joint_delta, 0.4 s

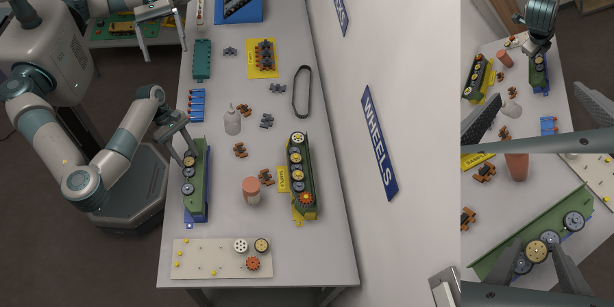R joints 89 49 -89 127 -115 103 115, 576 -292 116, 36 -29 -89, -64 -77 0, 54. L joints 77 30 -42 132 -94 85 10, 486 -5 331, 26 -71 -66, -96 -16 -22, 128. Torso joints 733. Base. Camera 844 -901 1122, -10 53 -84, 99 10 -6

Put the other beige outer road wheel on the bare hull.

R520560517424497422289500
